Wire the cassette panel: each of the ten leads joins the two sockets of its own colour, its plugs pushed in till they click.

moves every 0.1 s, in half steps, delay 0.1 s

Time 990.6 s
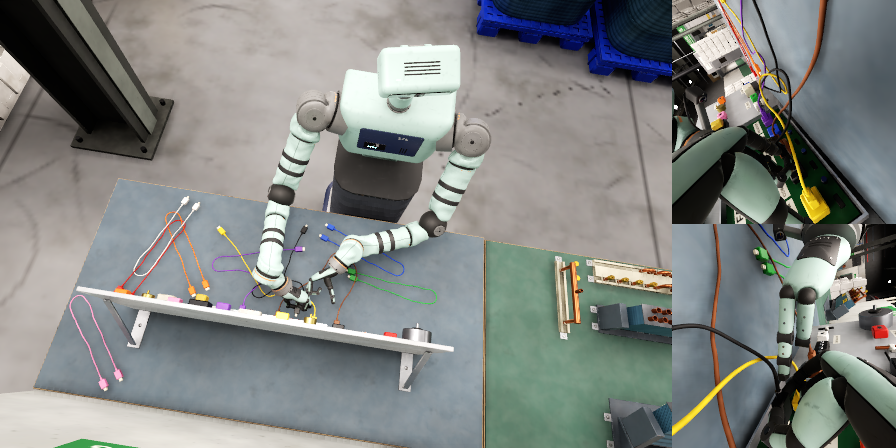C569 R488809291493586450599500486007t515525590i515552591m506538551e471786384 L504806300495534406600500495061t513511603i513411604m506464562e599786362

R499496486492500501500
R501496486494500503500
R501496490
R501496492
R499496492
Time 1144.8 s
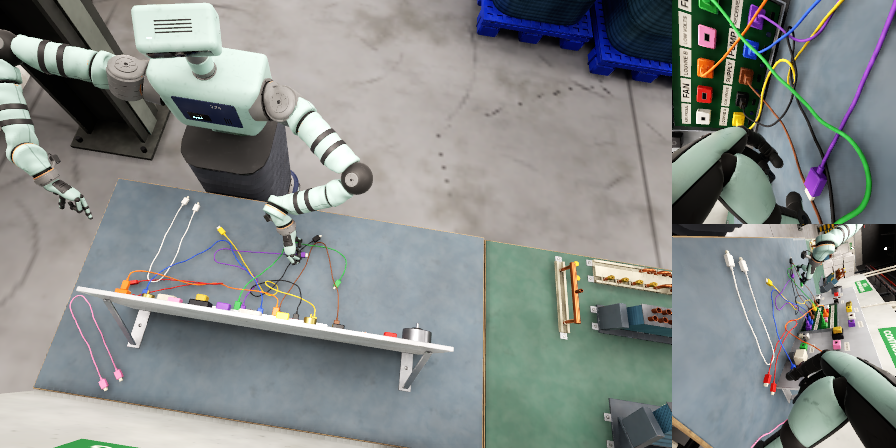C569 R313780359485587453595500469060t513489603i513588604m505536562e287706448 L488814341550586499503500600019t514483590i514439591m506463563e529733375

L514522501t501495499i501505499m500500499
L514526501t500498500i500502500
L510524501t501495499i501505499
L506522501t501488496i502512495m500500497
L500518502t500501500i500502500m499500500
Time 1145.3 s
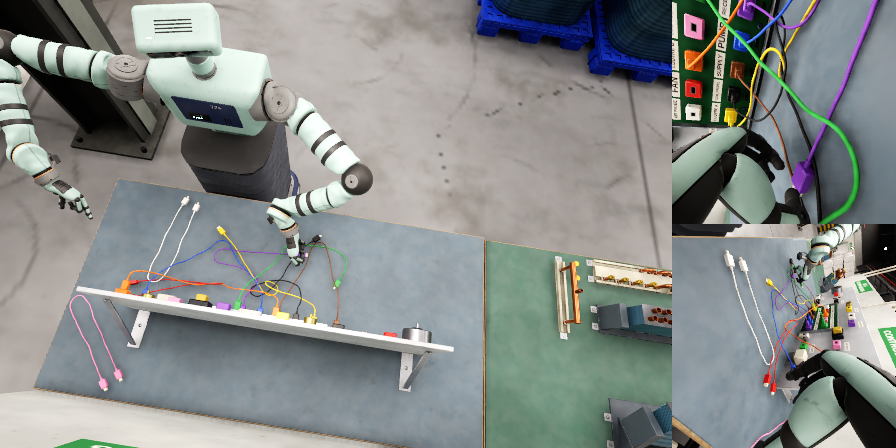C569 R313780359485587453595500469060t513489603i513588604m505536562e287706448 L491820341550586499503500600011t514478590i515444591m506463562e529737375

L496512500498502502500i499496502m500500501
L494512503t500505502i499494503
L490504503500500500500i499496501m500500501e487504489
L488500503t500501501
Lt501496500i501504500
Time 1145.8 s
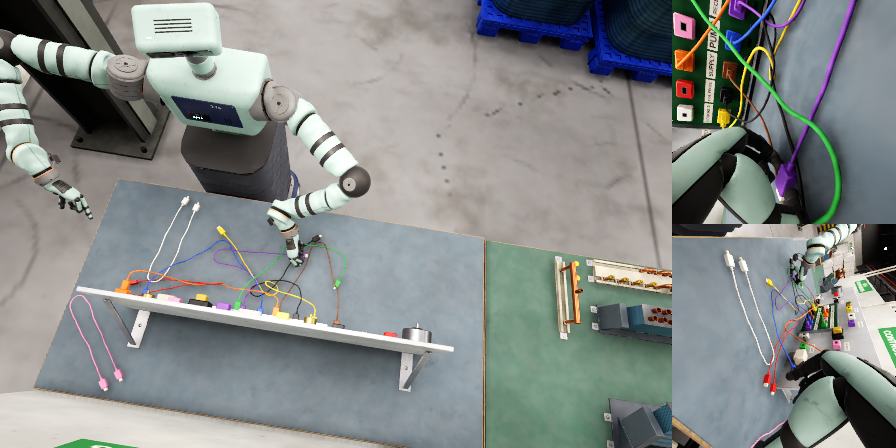C569 R313780359485587452595500469060t513489603i513588604m505536562e287706448 L490823341550587498504500600014t514479590i514443591m505463562e528739374

L498500502t501495500
hold
Lt501497500i500504501
Li500504501
Lt501499500i500502501
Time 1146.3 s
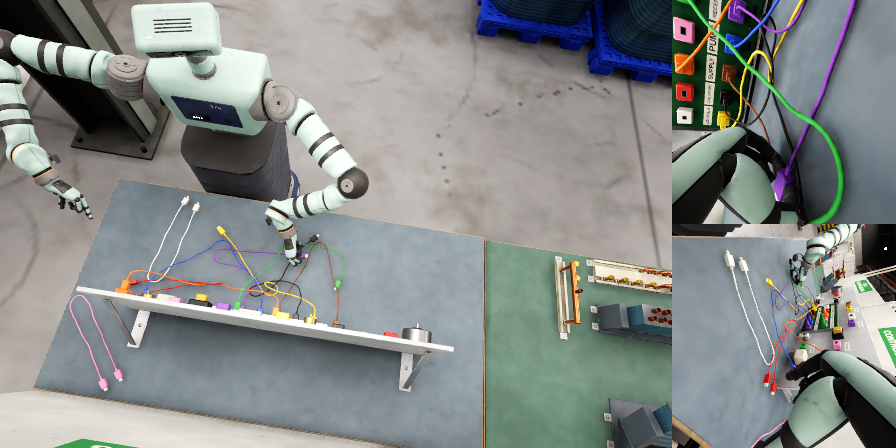C569 R313780359485587453595500469060t513489603i513588604m505536562e287706448 L488823341550587498504500600008t514475590i515446591m505463562e527739373

Lt501494497i501508497m500500499
Lt502484492i503515491m500500497
Lt503478487i505521486
Lt503479488i504520487m500500497
Lm500500497
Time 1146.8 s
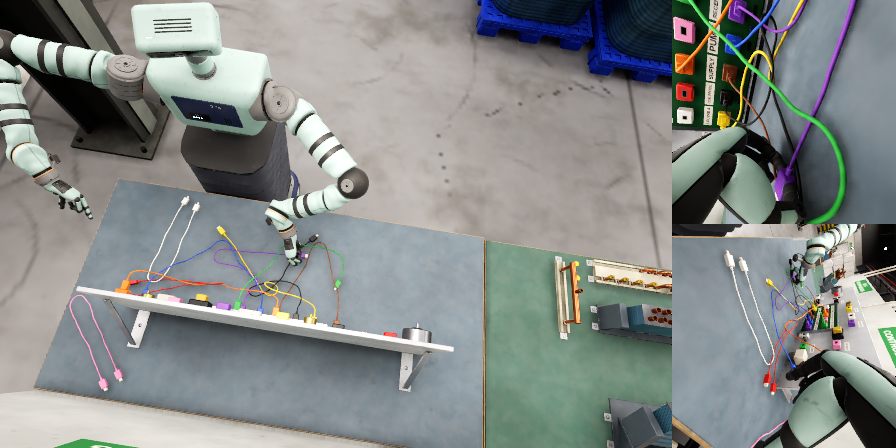C569 R313780359485587452595500469060t513489603i513588604m505536562e287706448 L488823341550587498504500600006t514474590i516448591m505463560e527739373

hold
Lt503479487i504521486m500500497
hold
hold
Lt503478487m500500498
hold
hold
Lt503478486m500499498
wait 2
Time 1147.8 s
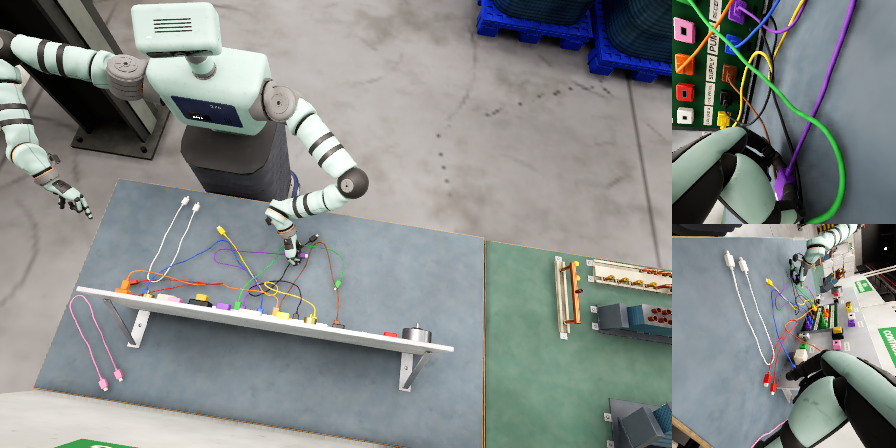C569 R313780360485587452595500469060t513489603i513588604m505536562e287706448 L488823341550587498504500600006t514474591i515448591m505462553e527739373

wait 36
R513494493498500500500 L502494502
R526490480496500502500 L502484500
R547484464492498503500 L500464496500504500500t503480488i504521487
R566478450488498503500 L497446494500512500500t502484491i503517490
R581474439486498505500 L493426485500524500500t502488494i502513493m500499499
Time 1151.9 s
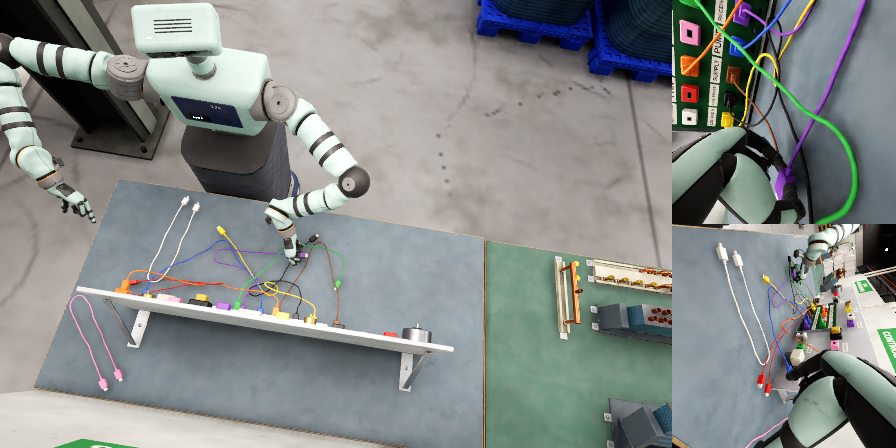C569 R319779354484585450595500469060t513489603i513588604m505536562e287705443 L488819340550587497505500600006t514474591i515448592m505462552e528737374

R587474436484498505500e533446397 L488418477500532500500t501489495i502512494
R569478456488498503500e544432410 L488436481500528500500t502488494i503513493
R542482478492498501500e537448445 L493458487500518500500t501489494i502512494m500501501
R529488489494500501500e525470464 L495468490500514500500t502487493i502514492
R525490492494500503500e520482470 L493468491498514500500t502485492i501515491
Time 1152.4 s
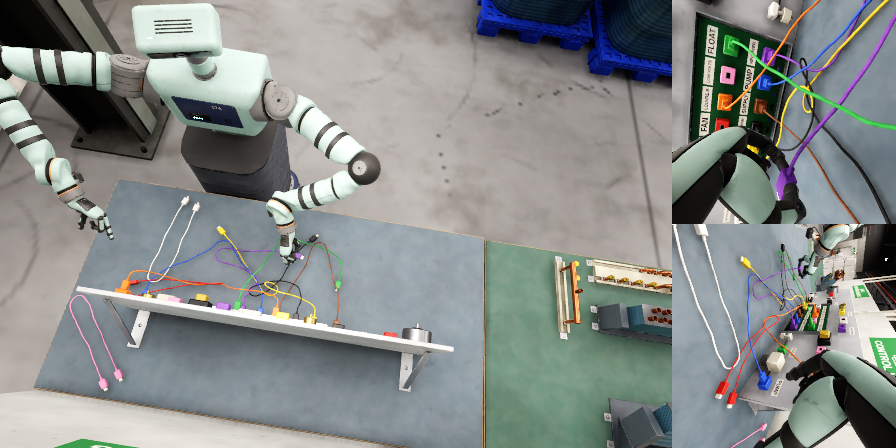C569 R337774341482579441596500471060t513489603i513588604m505536562e295693423 L486803335548587486528500596006t514474591i517448592m505461552e533724379

R525490490e516490473 L493468491498514500500t502482490i504517489
R529490489496500500500 L493470491500516500500t501486493i503514492
R535488487494500501500 L493466489500518500500t501489495i502511494
R565480482490498503500e540476450 L490440477500530500500
R597472480486498503500e555472437 L485414467502544500500
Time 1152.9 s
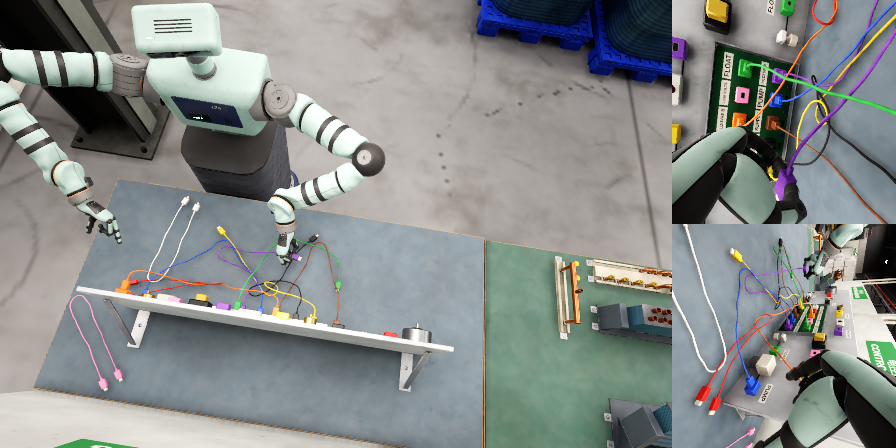C569 R345771337481575437596500471060t513489603i513588604m505536562e301688415 L484794331546586479542500591006t515474591i515448592m505462552e535718382

R613470480484498505500e558482433 L483402461500550500500t501487494i503512493
R613470480484498505500e553496437 L483400461500552500500t501485492i503514491
R611468481484498503500e555502439 L481398462500552500500t502483491i503516490
R611468481484498503500 L476402460500552500500t502481489i501518488
R611470481484496503500 L465416463500552500500t503479488i503520487
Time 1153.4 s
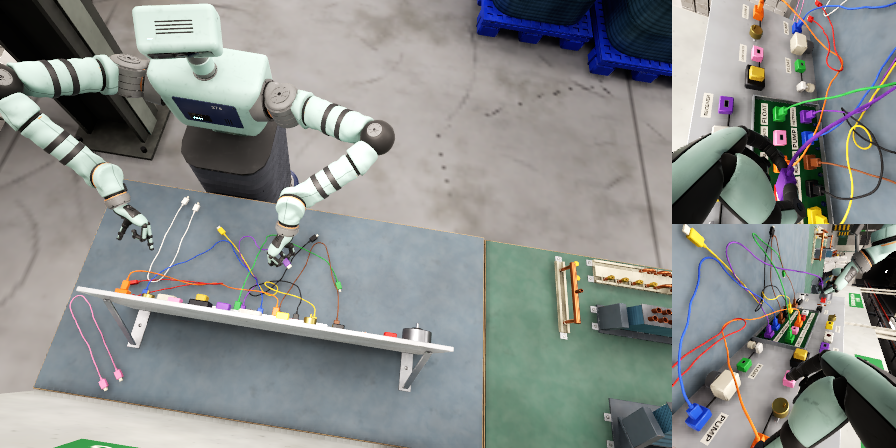C569 R374764330479565427596501473060t513489603i513588604m505536562e317683398 L479769320532587462578499563006t514474591i516448592m505462553e539706392

R613470480484496503500 L453434468498552500500t503477486i504521485
R611468481484498503500e601488457 L432462474498552500500
R609468481482498502500e604488467 L416488477500552500500
R609470481482496502500 L406504480500552500500
R602474477484496503500 L404512482500548500500
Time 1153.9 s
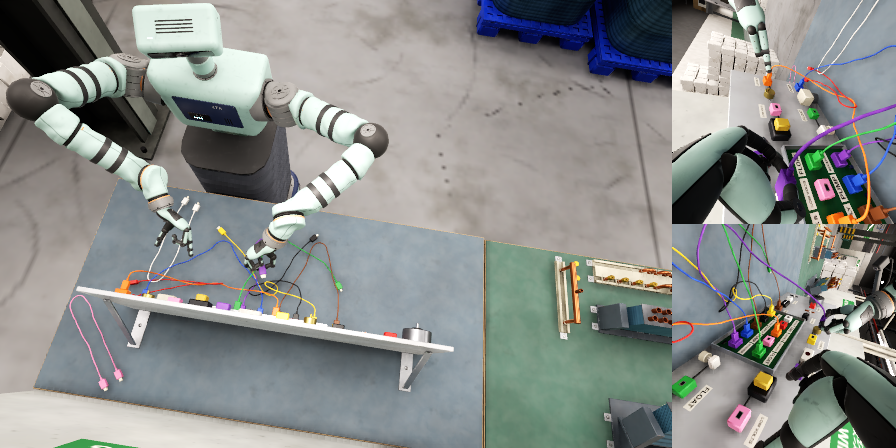C569 R406755324478553418597501475060t513489603i513588604m505536562e344678386 L462755310509587451598500518006t514474591i515448592m505462553e533703384

R584482471484498503500e581514481 L420510477498538500500e447526440
R565492466482498504500e565524480 L441506473498526502500e454524452
R543504462484496503500e544534478 L465504471498516502500e463522465
R523510460486496501500 L483500469e472518474
R509510469490498501500 L492498477
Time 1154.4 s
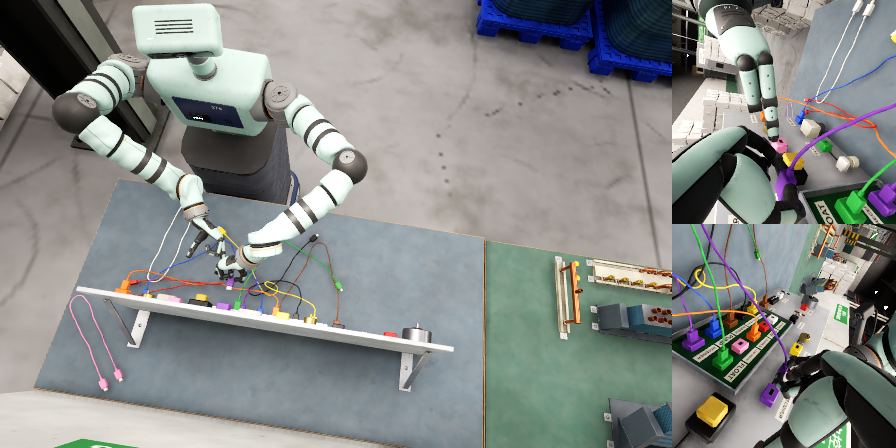C569 R428753314479538410597501477060t513489603i513588604m505536562e366685380 L443758301493587451599501486006t514474591i515448592m505462553e519710368

R502506480494498501500 L495498488
R499500492496500500500 L498496496t504479487i504520486
R498498502498500500500 Lt503483490i503517489m500499499
R498496504 Lt502487494i502513493
Lt501489494i502511494
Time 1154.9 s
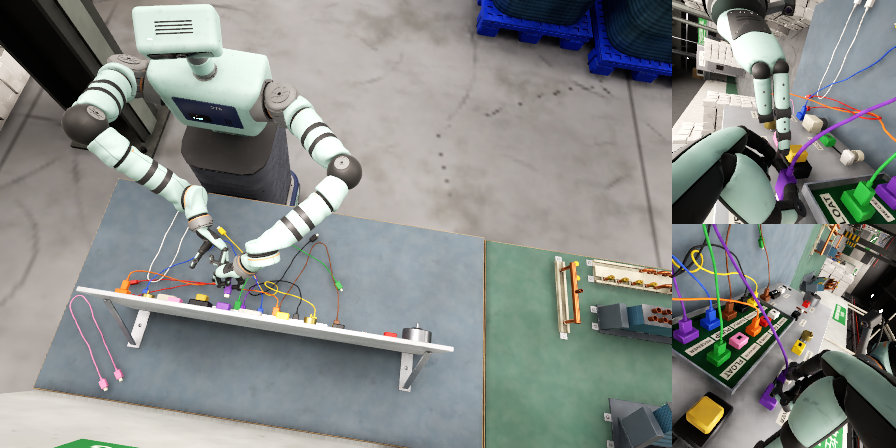C569 R430755310479534408598500478060t513489603i513588604m505536562e367687379 L443758298493586450599501486007t515474591i515448592m505462552e518710367

L498496502500500498500
Lm500501501
R494498501
hold
R494496503
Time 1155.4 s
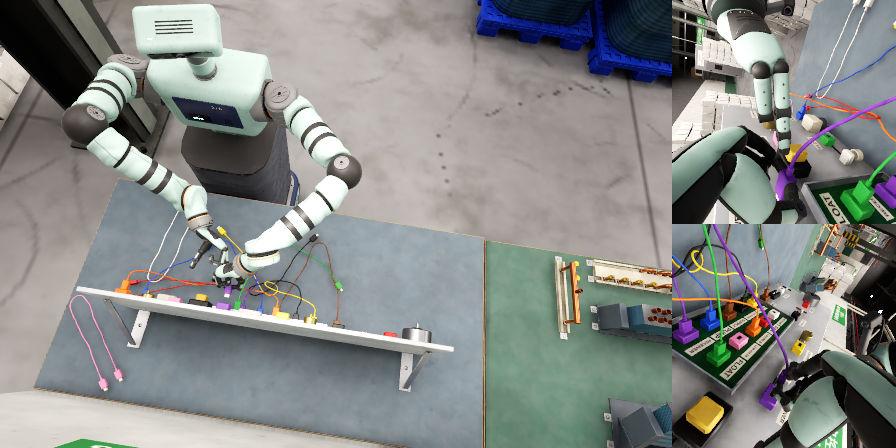C569 R429755310479534408598500478060t513489603i513588604m505536562e366688378 L443758298493586450599500486006t515474591i515448592m505462552e518710367

hold
hold
hold
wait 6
L496496496502502500500
L495496490502506498500
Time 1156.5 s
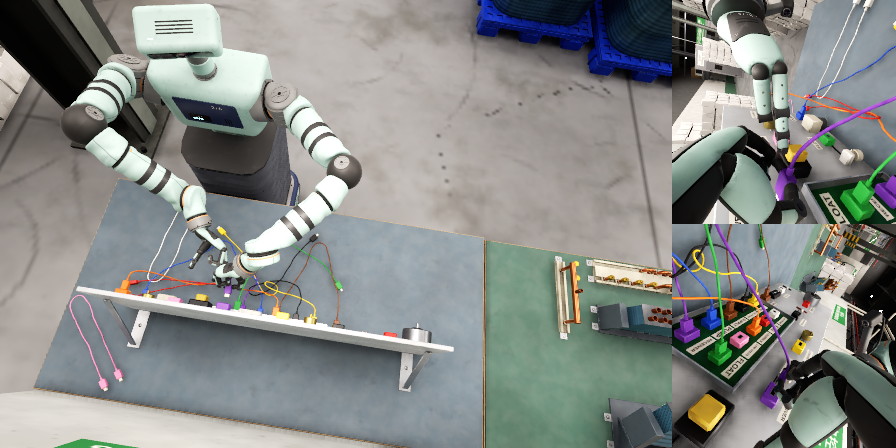C569 R429755310479534408598500478060t513489603i513588604m505536562e366688378 L443758298493587450599500486006t515474591i515448592m505462553e518710367

L495496488502506498500
L495496488502504498500
L495496490
L497496492
L497498494
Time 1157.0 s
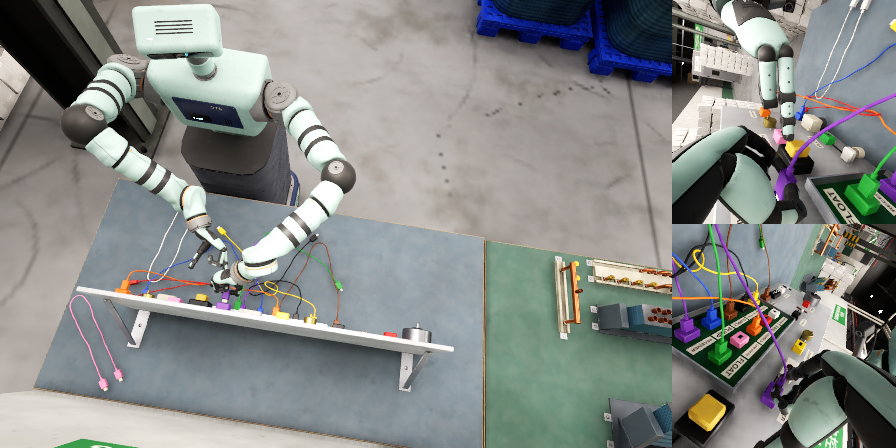C569 R429755310479534408598500478060t513489603i513588604m505536562e366688378 L442758294492588452598499482006t515474591i515448592m505462553e514712365

L497498494
hold
R498498502 Lt500486493i502513492
Lt500484492i503515491
Lt501482490i504517489
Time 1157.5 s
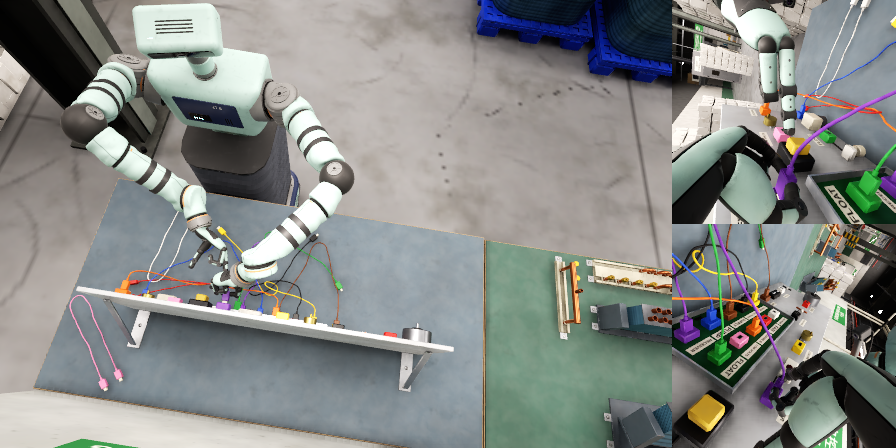C569 R429755310479534408598500478060t513489603i513588604m505536562e366688378 L442758293492588452598499482006t516474591i515448592m505462553e513713364

Lt501480489i504519488
Lt501478487i505520486
Lt501477486i505521485
hold
hold
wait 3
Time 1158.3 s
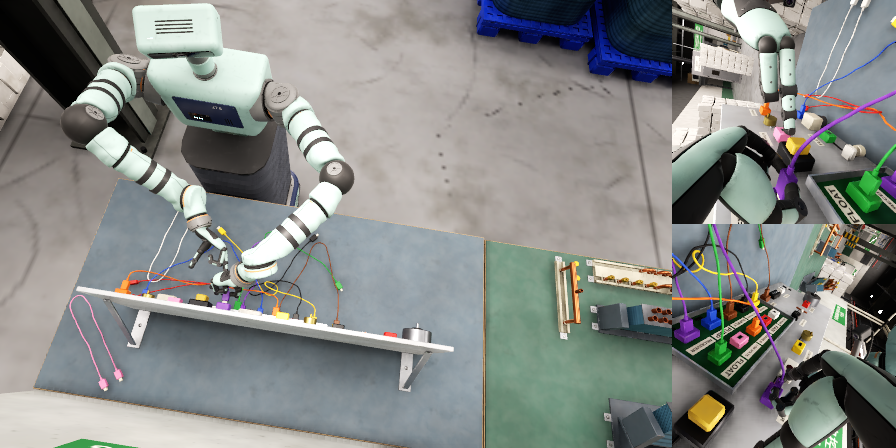C569 R429755310479534408598500478060t513489603i513588604m505536562e366688378 L442758293492587452598499482006t516474591i515449592m505462553e513713364

hold
R499498490
R498500476
R497502470
R500502472
R500502478 L498496500498502498500
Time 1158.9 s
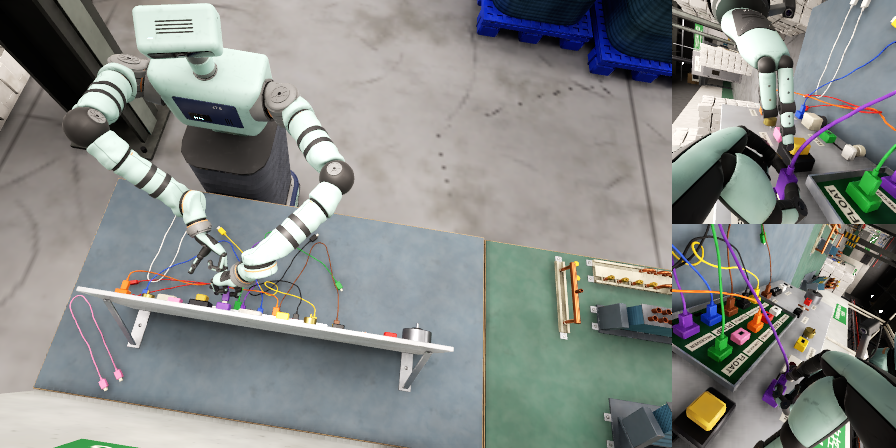C569 R429755305479534408598500478060t513489603i513588604m505536562e367691377 L442758293492587452598499482006t516474591i515449592m505462553e513713364

R501500486e510508497 L498496500496502496500
R499498490
R497498492 L498498500
R493498491 L498498498
R491496489i500502499
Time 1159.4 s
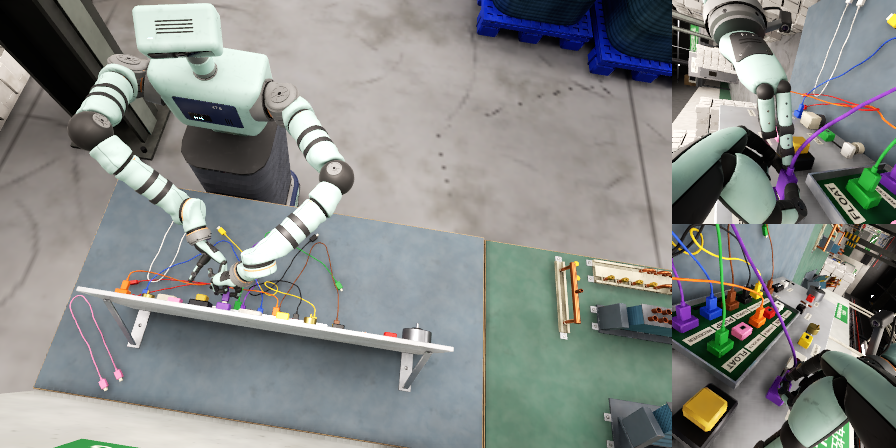C569 R429756301479534408598500478060t513489603i513588604m505536562e368692376 L442758293493587451598497481006t515474591i515449592m505462553e513713364

R491496487i500502499 L498498496
R490498483 L498498496t501479486i505520486
R488498481 L498498496t500483490i504517490m500499499
R488498481 Lt500487493i503513492
Ri498499500 Lt500485492i503515491
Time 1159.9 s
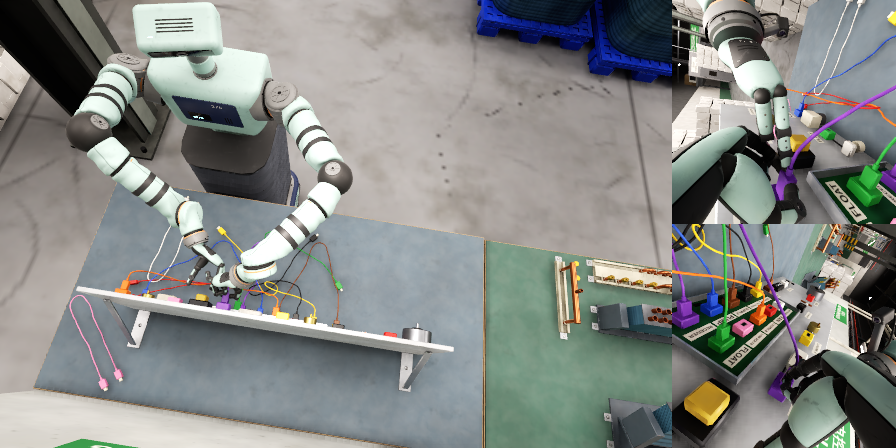C569 R428756298481534408598500480062t513489603i515591603m505536562e366693376 L442758291493587451598497482007t514474591i515449592m505462552e512713363

Lt500483490i503516489
Ri497498500 Lt501481489i502518488m500501501
Ri497497500 Lt501479487i503520486
R493496491 Lt501483490i502516489
R495492510i496496501 Lt501494497i501506497m500499500
R497488534e507476511 L500498500t500501500i501500500m500499499
R495482561e502464518 L500498502t500502500i500499500
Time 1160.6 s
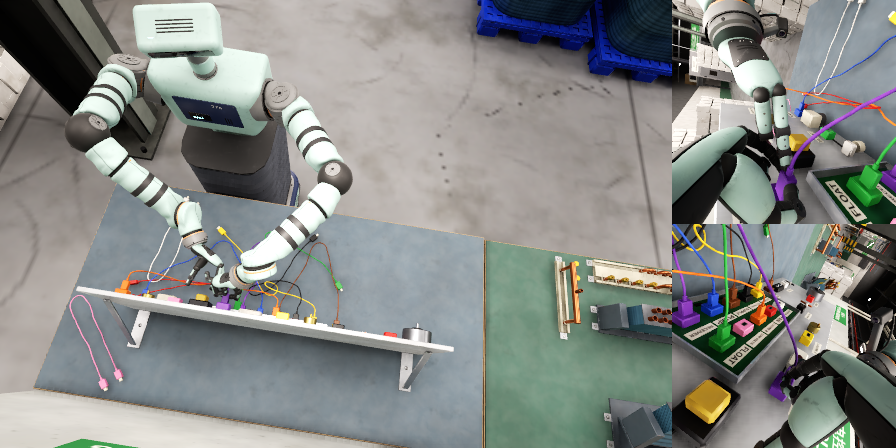C569 R428756299481534408598500480061t513489603i513588604m505536562e365693376 L442758291493587451598497482006t514474591i516449592m505462553e512713363

R490480575i501502499e488462519 L501496506t499503500i500498500
R472498573i502503499e475480510 L501494512t499503500i499498500
R451520564500504500500i502504499e460496501 L504490520t499503500i499497500m500500501
R430544554500504500500e447520490 L507484532t499507500i498491499m500501504
R416560547500504500500e439538485 L513474539t499505500m500501505
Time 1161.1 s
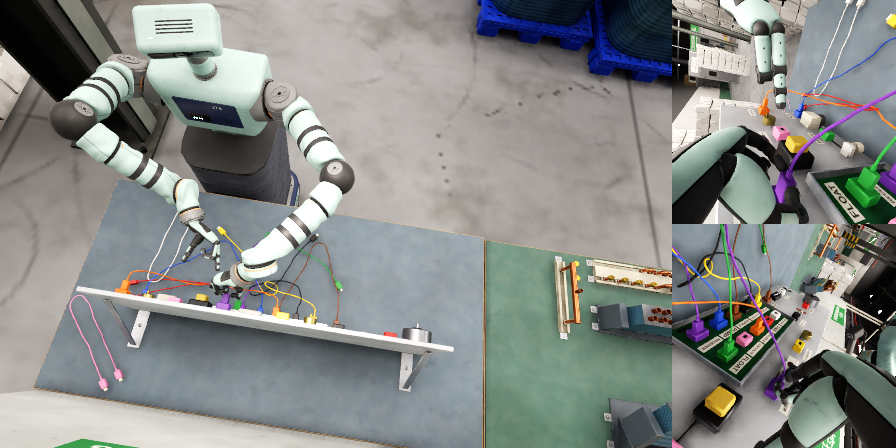C569 R422756316479534408597500477059t513489603i512586605m505536562e360686379 L442757293493587451598497482012t514478591i516445593m505461552e514712364

R409568544500504500500e437546485 L535470537500494500500t500503500i499495499m500502506
R407568544500504500500e431556488 L559474535500490500500m500501506
R410568546500504500500e415572491 L585482531500486500500
R411568544500504500500e400588503 L605490527500482502500m500500503
R415566541500504500500e401588514 L612500525502482502500i500501500m500500502
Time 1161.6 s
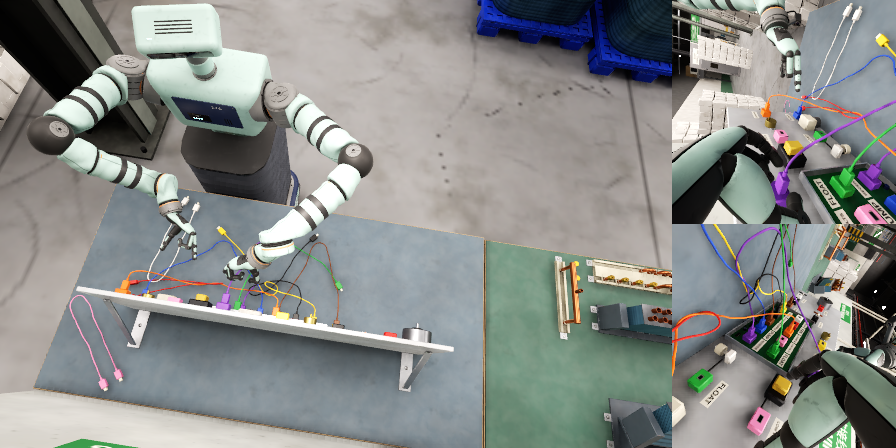C569 R397774328476534409597500474061t513489603i513589604m505536562e340699376 L456752302497586450599497489020t514483591i514438591m505464560e527707376

R421560539500504500500e416578523 L612508523502482500500
R438546529e438556523 L602526519502480500500
R462528519500502500500e458538520 L590546518500480500500
R481512510 L580570515500480500500
L571588514500480500500
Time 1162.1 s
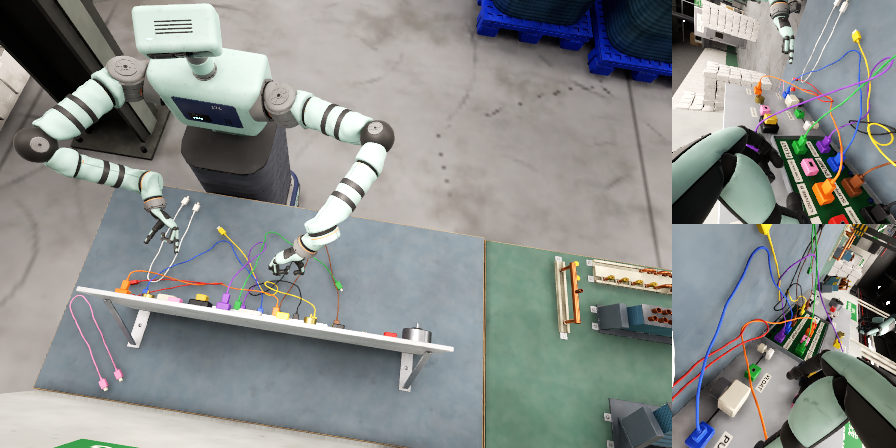C569 R379789336473534410596500472061t513489603i513589604m505536562e319717381 L485758308505586450600499507019t514483591i514439591m505464562e540708393

L565594514500480500500
R500496500 L563596513500480500500
L563596513500480500500
L563596515500480500500
L563594515500480500500
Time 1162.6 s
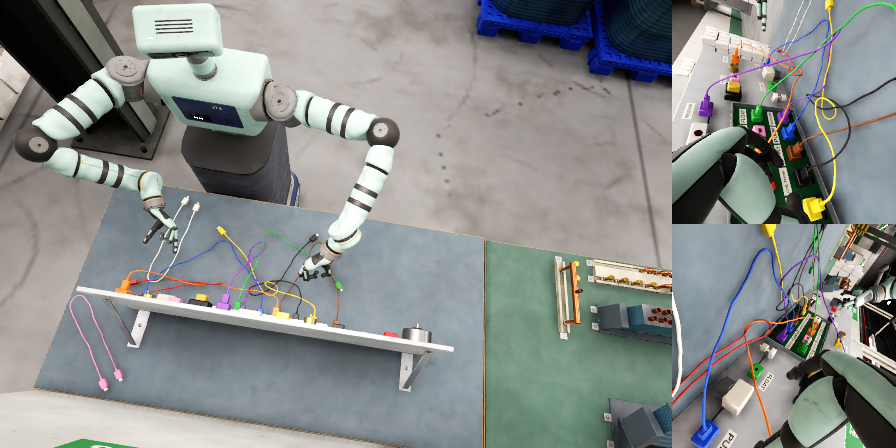C569 R378789337473534410596500471061t513489603i513589604m505536562e318718382 L504785312513587452597499526019t514483591i514439591m505464562e544714399

L561592513500480500500
L553584512498482500500
L539572511498484500500e507556507
L525550508500488500500e504548506
L510528505500492500500
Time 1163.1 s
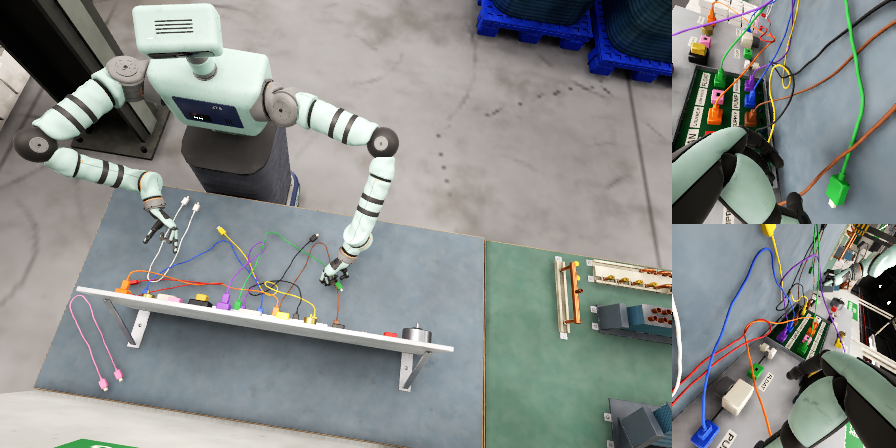C569 R379789336473534410596500471061t513489603i513589604m505536562e318718382 L520810315521587455590500543019t514483591i514439591m505464562e546727400

L502508504
hold
L498496502
hold
hold
hold
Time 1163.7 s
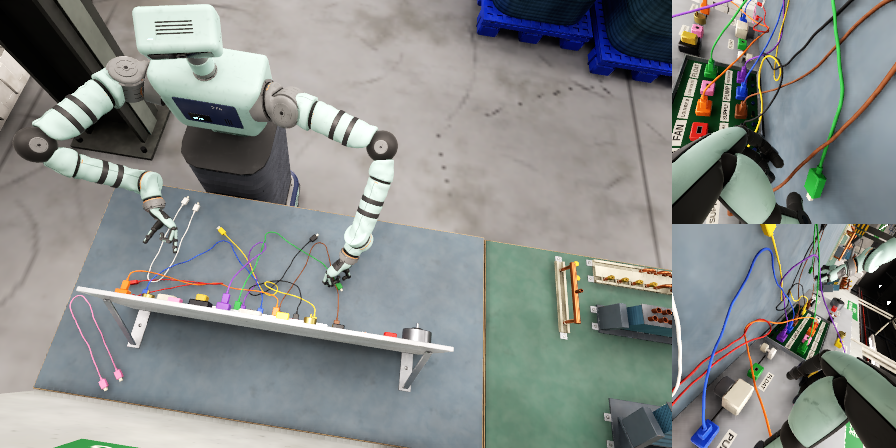C569 R379789337473534410596500471061t513489603i513589604m505536562e318718382 L522814315523587456589500546019t514483591i514439591m505464562e547730400

hold
L496494502
hold
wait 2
L515500491500494498500
L530506477500490500500
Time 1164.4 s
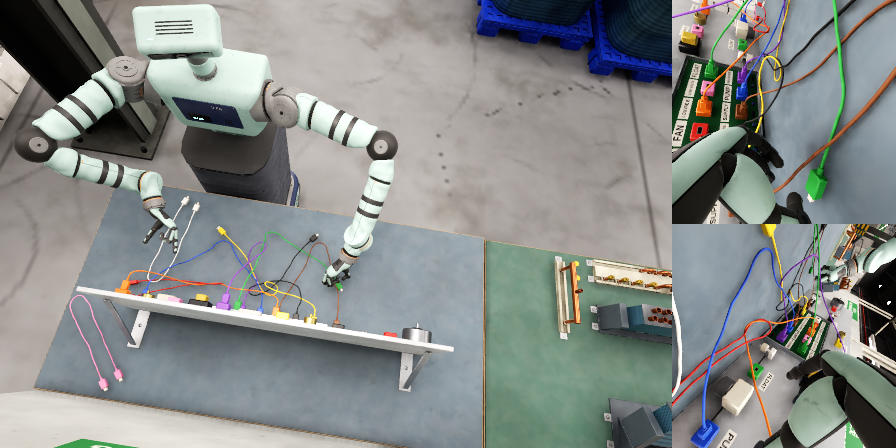C569 R379789337473534410596500471061t513489603i513589604m505536562e318718382 L521814315522587456589500546019t514483591i514439591m505464562e547730400

L534512473500488500500
L532518475500488500500
L517524485
L502530496
L488524503498500498500
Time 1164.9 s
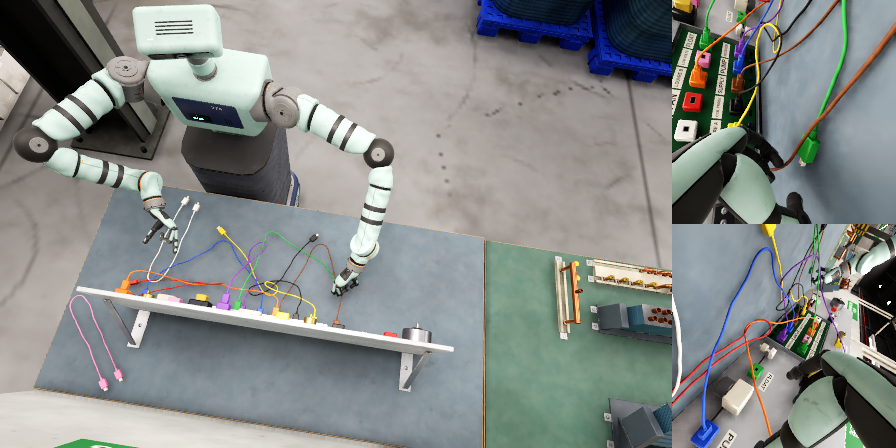C569 R379789336473534410596500471061t513489603i513589604m505536562e318718382 L529819309526587458584500554019t514483591i514439591m505464562e545737397

L479516508
L474510520
L472504528
L477502534
L481502534i501506499
